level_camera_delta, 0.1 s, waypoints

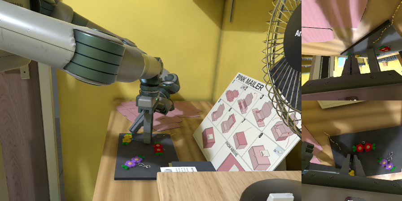R 9 391 797, 1 100 -1, -22 0 -98, 14. L -47 383 849, -56 59 -58, 72 0 -69, 2. Base. Camera 416, 1 30 96, 100 -5 0

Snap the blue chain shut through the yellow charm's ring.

R486504504504500515500 L501500500499500500498 B500500500
